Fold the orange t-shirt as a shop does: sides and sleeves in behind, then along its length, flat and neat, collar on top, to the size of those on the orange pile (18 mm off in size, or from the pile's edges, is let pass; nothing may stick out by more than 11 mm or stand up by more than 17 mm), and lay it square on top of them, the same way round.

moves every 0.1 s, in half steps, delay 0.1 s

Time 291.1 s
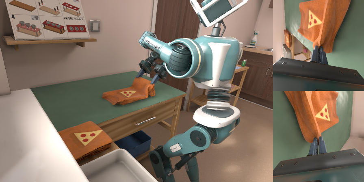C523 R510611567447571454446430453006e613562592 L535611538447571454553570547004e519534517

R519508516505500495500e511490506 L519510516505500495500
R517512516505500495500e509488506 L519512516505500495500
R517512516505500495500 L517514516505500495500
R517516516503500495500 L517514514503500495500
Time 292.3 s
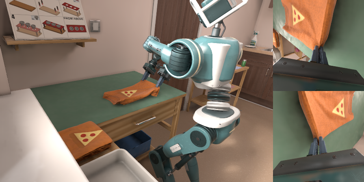C523 R521619577456581462439441447006e618560594 L546620548456581461561559553004e525540520

R509514508503500497500 L510514508505500495500
R507512506503500497500 L507510506
R505508503 L503508503502500498500
R502504500 L502504502500500498500
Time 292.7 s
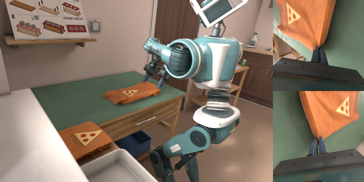C523 R523622578458583464437445445006e619560594 L548623550458583464563555555004e526542521

hold
L500500500
hold
hold
hold
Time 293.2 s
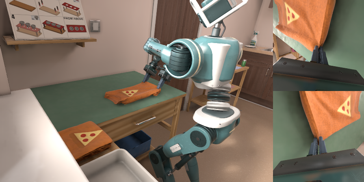C523 R523623579459584464437445445006e619560594 L548624550459584464563554555004e526543521

R503500503503500497500 L503500503502500498500
R507500508505500495500 L507500508505500495500
R512500511508500491500 L512500511508500491500
R517502514508500490500 L516500514508500490500
R517500516508500490500e495476503 L517500514508500490500
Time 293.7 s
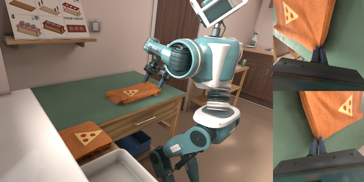C523 R525623580462586467435449443006e618559594 L549624551462586467565551557004e525543520

R515500516508500490500e498478502 L517500514510502490500
R512500511508500491500 L514502511508502491500
R511502506506500493500 L509502508506500493500
L505502505
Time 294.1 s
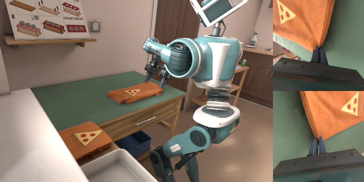C523 R528623583468591472432458441006e618555595 L553624554468591473569542559004e524542520

R502500502502500498500
hold
hold
hold
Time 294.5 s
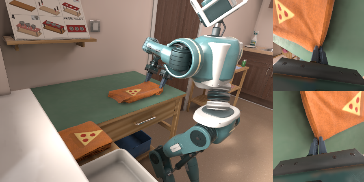C523 R529623583469592474431460440006e618554595 L553624555469591473569541560004e524542520

hold
R498496498500500498500 L498494498502500498500
R497492495503500497500 L497490497503500497500
R495486495503500495500 L493486496505500495500
R493482494505500495500 L493482494506500493500
R490476492508500493500 L490476492506500491500
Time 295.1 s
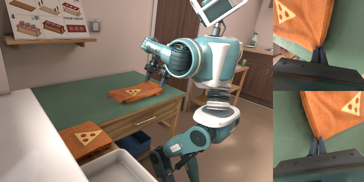C523 R528621583472593475430462439006e616553595 L553622554471592475570538561004e521541519

R488474487508500490500 L488474489508500490500
R486472487508500490500 L486474487508500490500
R486476487508500490500 L486474487508500490500
R486476489511500488500 L486476487511500488500e461474471
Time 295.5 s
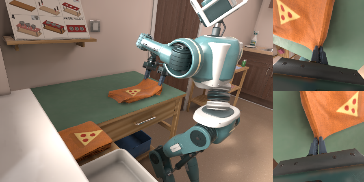C523 R526616580477595480428470437006e611549593 L550617552478596481572529563004e513536514

R484478486512500484500 L484478486511500486500
R483476484514500483490e450466475 L483478486514500483500e474490480
R483476484516500481500 L481478486517500479500e440488446
R483478484519500479500 L479478483519500478500e437496439
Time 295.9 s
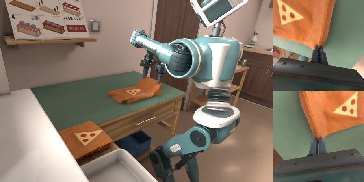C523 R522611578487599489426483435005e602543589 L547612549487599489574517565004e504532507

R481482482519500479500 L479480481519500479500
R481486482519500479500 L483486484517500479500
R483492484517500479500 L483492484517500479500
R483498486516500483500 L483500486514500483500
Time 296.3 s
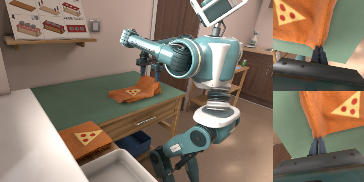C523 R519607574502600502424503435005e590538581 L543608546503600502575496566004e491531494

R483504486513500486500 L483504486511502486500
R485508484511500488500 L484510486511502488500
R485512484511500488500 L484514486511500488500
R486516487511500488500 L484518486511500488500
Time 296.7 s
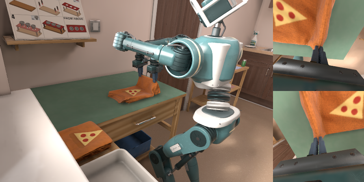C523 R515608571513598512426518436005e581539571 L540608543514598512575482564004e483535483

R490520490511500488500 L488518489511500488500
R493520494 L493518494
R497520497 L497520497
R500524500497500503500 L500524500497500503500
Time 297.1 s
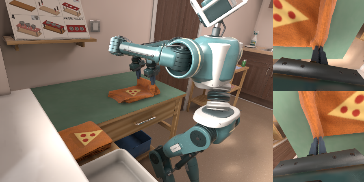C523 R512611569521596518427528437005e574543563 L537612540521596519573472563004e480539475

R500528500494500507500 L500526502494500507500
R502530502492500509500 L502530502492500510500
R503532503490500510500 L503534503492500510500e518502539
R503530503492500510500e515508524 L503532505492500509500
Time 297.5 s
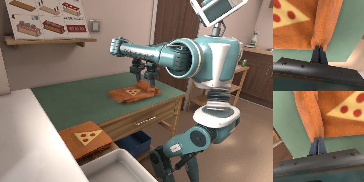C523 R513617569517597515426523436005e576546565 L537617540517597515574477563004e481541479

R503526505494500507500e513502515 L503526505494500507500
R503520503495500505500e510506512 L503520503495500505500
R502516500495500503500 L502516500497500503500
R502508502
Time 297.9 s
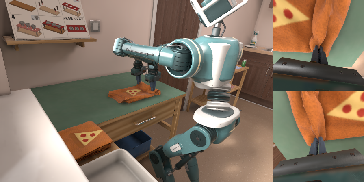C523 R513623570512599510425515435005e579547569 L538623541512599510575485564004e484542485

L500502500
hold
R500500500
hold
R500494500 L502496500498500502500
R502486502500500502500 L502488502
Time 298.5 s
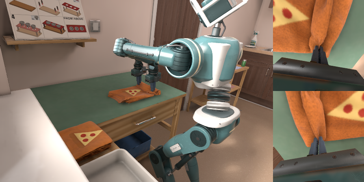C523 R514624570511599509425514435005e579548570 L538624541511599510575485564004e484542485

R503478505 L503478503
R503472505500500502500 L505472503500498502500
R505464503500500502500 L507466504498498502500
R507458506498500502500 L509460506497500503500
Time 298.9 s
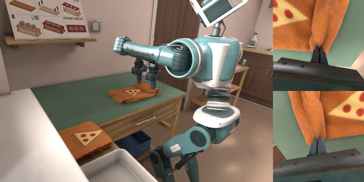C523 R514620571510599509425513435005e581546572 L539620542510599509575487565004e485540486

R507458508498500502500 L509456508497500503500
R507458508 L509458506
R509458506e509468508 L509460508
R509458508502500498500 L509460508501500496500
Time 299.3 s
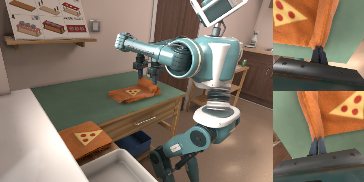C523 R515611572508599507425511435005e584541575 L541611543508599507575489566004e486535488

R510460508503500495500 L509460508503500495500
R509462506503500495500 L509462508503500495500e501478496
R507466506505500495500 L509468506503500497500
R509472506 L507472506503500497500
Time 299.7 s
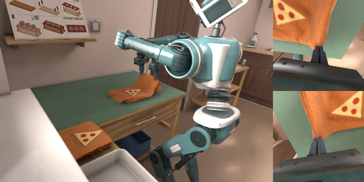C523 R517602573511599509425514435005e585535575 L542603545511599509574486565004e486532487

R505482505502500498500 L505480505503500497500
R503486505500500498500 L503486505
R502494502500500498500 L502494502
L502498500
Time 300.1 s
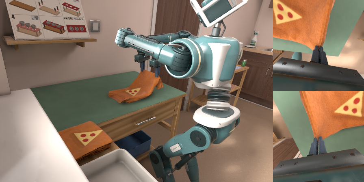C523 R519597574512599511426517435005e585532575 L544598546513599510574484565004e487530487

R500500500
hold
hold
hold
R503500503502500498500 L503500503502500498500
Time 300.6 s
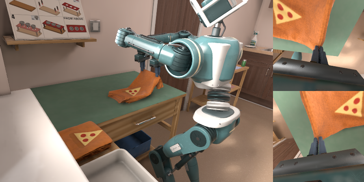C523 R519597575513599511426517435005e585532575 L544598546513599510574484565004e487529487

R509500508 L507500508
R514500513503500497500 L512500511503500497500
R517502516503500495500 L517502514505500495500
R521504517505500495500 L521504517506500493500
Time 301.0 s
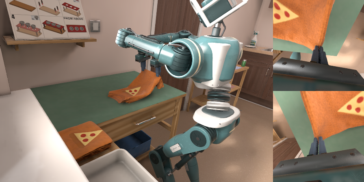C523 R521597576514598513426519436005e586532576 L546598548514598512574481565004e487530488

R522506519506500493500 L522504519506502493500
R522506519506500493500 L522506519508502493500
R521508519506500493500 L519508516508500493500
R519508516506502493500 L517510514508500493500
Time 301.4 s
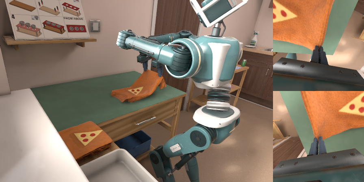C523 R525599580519597517427525436005e588532578 L550599552519597517573475563004e488532490

R516510514506502493500 L516510514508500493500
R512514511508500491500 L514512511506500491500
R510516508508500491500 L510516508506500491500
R509520508508500491500 L507520508508500491500
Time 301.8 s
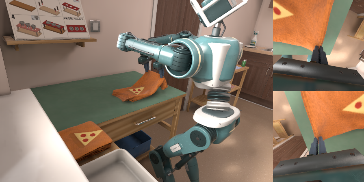C523 R528601583524595521428532438005e588533578 L553602554524595521572468562004e488535491

R509526508506500491500 L509524508508500491500
R507528506506500491500 L507528506508500491500
R503526503508500493500e486508487 L503528503508500493500e495516495
R498524498 L497524497
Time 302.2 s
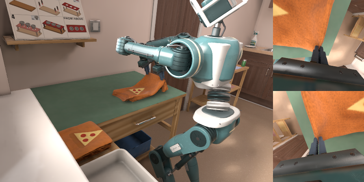C523 R530606585530592525430539440005e586536576 L555607556530592526569460560004e487540490

R491520492 L491520494
R484520486 L486518489500500498500
R479518483 L481518484
R476518478 L476518478
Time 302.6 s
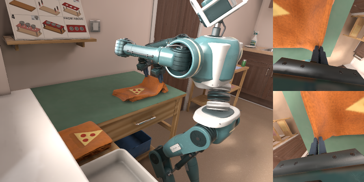C523 R528611583531591527431541441005e583538574 L553611554531591527569459559004e485543487

R476518478 L474520478
R478518479498500502500 L478520481498500502500
R479520481497500503500 L481520484495500505500
R483520486494500507500 L483520486492500509500
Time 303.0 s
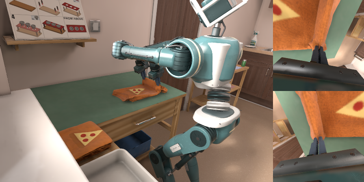C523 R523615578530592526430540440005e578542569 L548615550530591527569460560004e483545482

R483522486492500510500 L481522486492500510500
R484522486492500510500 L483522486492500510500
R484522486492500510500 L484522486492500510500
R486520489492500509500 L486520487492500509500
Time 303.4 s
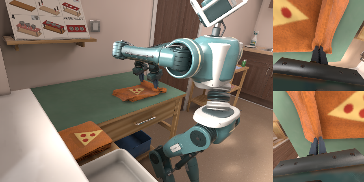C523 R519619575524595521428532438005e578545568 L544620547524595521572468562004e483545482

R490518492494500507500 L488516491494500507500
R491514492494500507500 L491512494495500505500
R495510495 L495510495497500503500
hold
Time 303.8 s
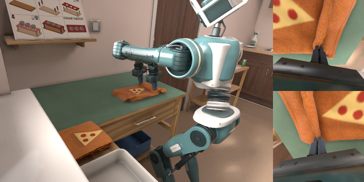C523 R517623573519597517426525437005e578548568 L542623545519597517573474563004e483545483

L498502498500500502500
R498500500
hold
hold
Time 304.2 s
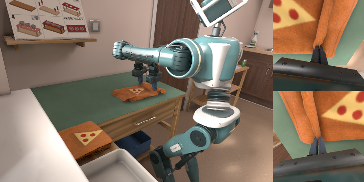C523 R517623573519597516426525437005e578548568 L542624544518597517573475563004e483545484

hold
hold
hold
R500500500500500500519 L500500500500500500521
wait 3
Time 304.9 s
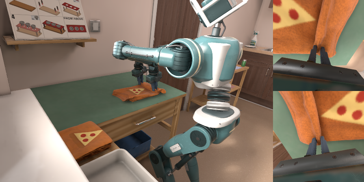C523 R517623573519597516426525437020e578548568 L542624544518597517574475563019e483545484

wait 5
R500498500
R500490500498500502500 L500492500498500502500
R498478500497500503500e506480510 L500480500e503480507
R498466500495500505500e509470514 L498466500495500505500
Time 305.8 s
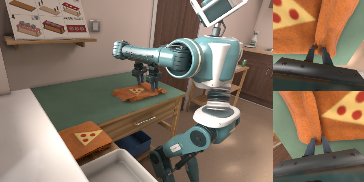C523 R517622573518597516426524437024e578548569 L542623544518597516574476563025e484545484

R498458498494500507500 L498458498492500507500
R498454498492500507500 L498454498492500507500
R497454497492500507500 L498454498494500507500
R498454498492500507500 L497454495494500507500
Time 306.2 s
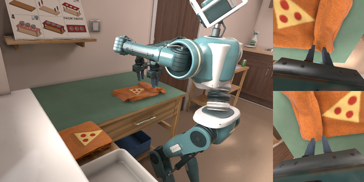C523 R516614573514598512425518436024e581542572 L541615544514598512574482564025e485539485

R498456498494500507500 L499456496492500507500
R498464500494500507500 L498464498494500507500
R498474498 L498474500495500505500
R498486500498500502500 L500486500
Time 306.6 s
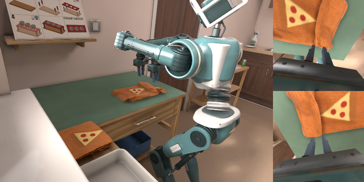C523 R516605572509599508425511435024e584537575 L541606544509599508575488565025e486533487

hold
R500500500
hold
B499501500
B495505500
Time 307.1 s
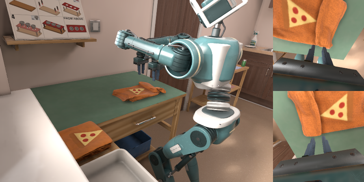C523 R516603572508599506425510435024e585537576 L541604544508599506575490565025e486532487

B488513500
B480521500
L499498496 B476526500
B476527500
